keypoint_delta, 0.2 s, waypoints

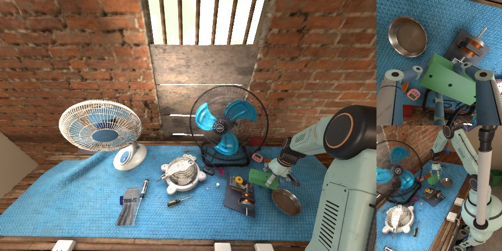R 452 646 368, 0 100 -1, -94 0 35, 60, tips 0 -35 146, 34 20 146, -34 19 146. Base. Camera 1569, 0 60 80, 100 0 0

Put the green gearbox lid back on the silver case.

R423506532488500504516501494t500512496i479491493m522491493 B499500500
